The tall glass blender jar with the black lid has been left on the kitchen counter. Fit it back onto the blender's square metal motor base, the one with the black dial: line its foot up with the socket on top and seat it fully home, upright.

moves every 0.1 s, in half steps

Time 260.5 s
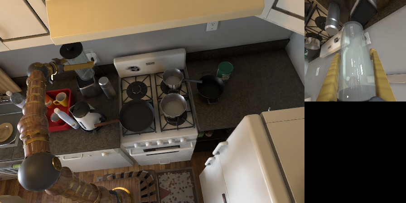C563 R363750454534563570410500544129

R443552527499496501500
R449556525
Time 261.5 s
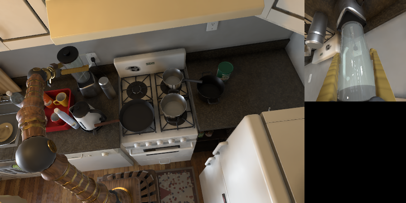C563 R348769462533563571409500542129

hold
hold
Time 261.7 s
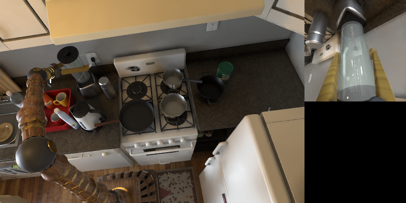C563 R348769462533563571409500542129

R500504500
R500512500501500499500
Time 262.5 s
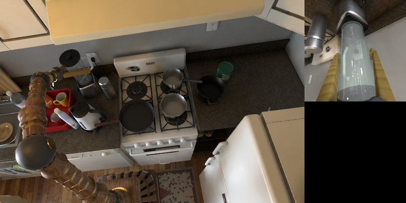C563 R348776462534561571409500542129

R500512500
R500510500
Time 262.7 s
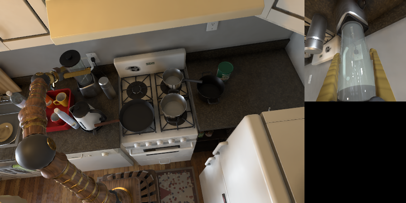C563 R348777462534561572409501542129

hold
hold
R501512501499500501511
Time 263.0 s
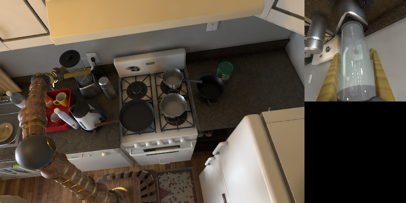C563 R348777462534561572409501542129

hold
hold
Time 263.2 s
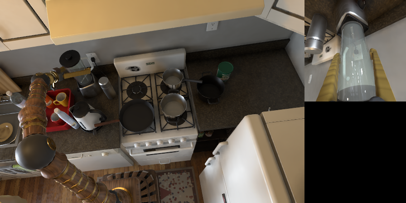C563 R348777462534561572409501542133

hold
hold
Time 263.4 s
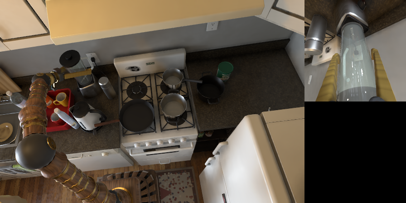C563 R348778462534561572409500542140

hold
R500500497
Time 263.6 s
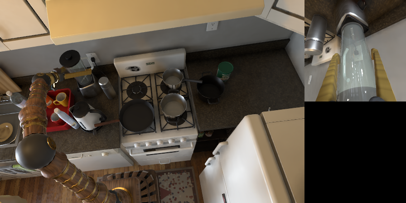C563 R348778462534561572409500542140

R496496490
R489492477
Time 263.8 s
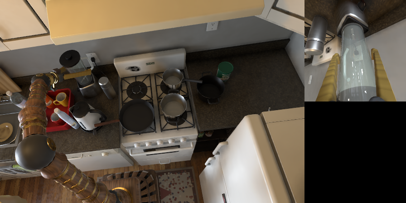C563 R348778461534561572409500542140

R479486459499500501500
R473480443497500503500
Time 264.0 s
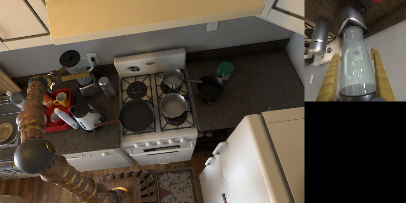C563 R345776455533562571409500542140

R469478433490500504500
R469480433483500508500
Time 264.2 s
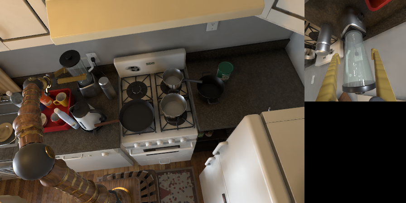C563 R342774449533564570409500542140

R470482437474500511500
R474484444469500514500
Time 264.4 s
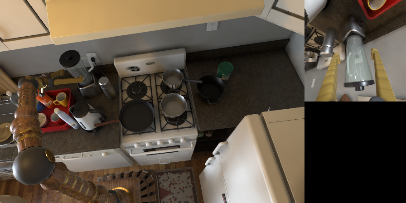C563 R338772440529572562409500542140

R477486450467502515500
R481488460471500514500
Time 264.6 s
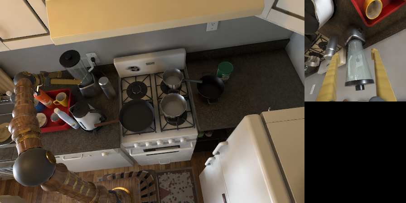C563 R336770435525580554409500543140

R485492473479500510500
R490496484487500507500
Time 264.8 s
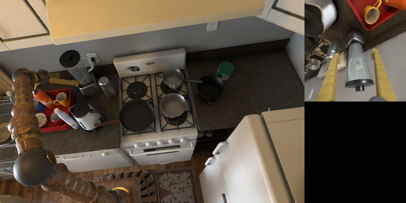C563 R335769433523584550409500542140

R494500494493500504500
R499500499
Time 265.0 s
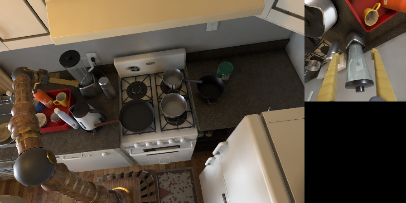C563 R334769432522585547409500542140

R500500500
hold
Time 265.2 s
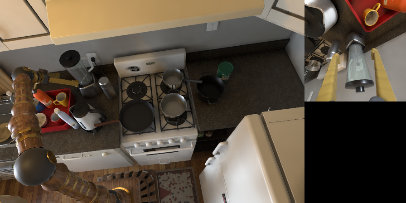C563 R334769432522586547409500542140

hold
hold
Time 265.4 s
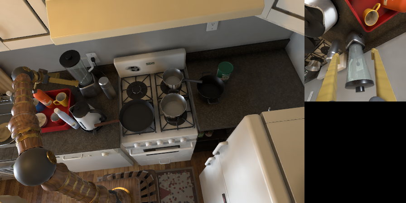C563 R334769432522586547409500542140

hold
hold
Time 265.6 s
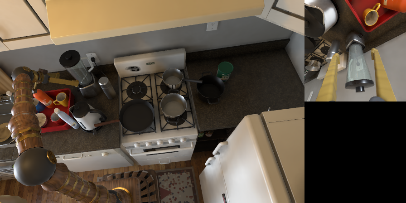C563 R334769432522586547409500542140

hold
hold
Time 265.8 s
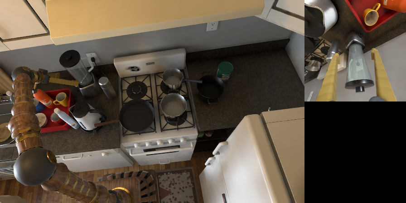C563 R334769432522586547409500542140

done
